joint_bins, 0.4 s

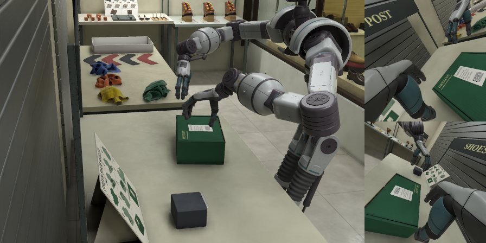R joints 76 68 -75 118 103 -46 -37, 553 -182 230, 4 15 -99, 26 95 16, 87, tips 22 4 154, 30 112 154, 5 111 154. L joints 62 71 -67 141 35 -56 52, 503 172 238, 16 -8 -98, -88 44 -18, 86, tips 21 -5 153, 30 -111 154, 5 -111 154. Torso joints 544. Base. Camera 693 1938 945, -6 -92 -38, -100 5 3

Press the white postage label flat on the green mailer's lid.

done
